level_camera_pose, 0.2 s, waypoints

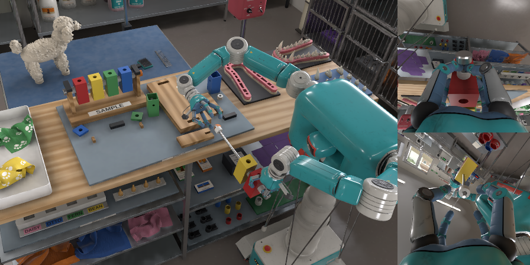R 110 1069 1201, 52 18 -84, 85 -17 49, 64, tips 0 -39 123, 38 0 123, 0 39 123, -39 0 123. L 296 1122 903, -14 97 21, -23 17 -96, 36, tips 0 10 121, 10 0 123, 0 -40 122, -40 0 122. Base. Camera 1256, 4 69 73, 100 -6 0
R527767550552518416585483549064t500500500i500500500m500500500r500500500 L574780476486597521477517404036t500500500i500500500m500500500r500500500 B500500500

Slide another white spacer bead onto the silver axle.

R527768550552518417585483549064t500499499 L573781475486596522477519405021t502478485i462508463m509542478r542504477 B537500500
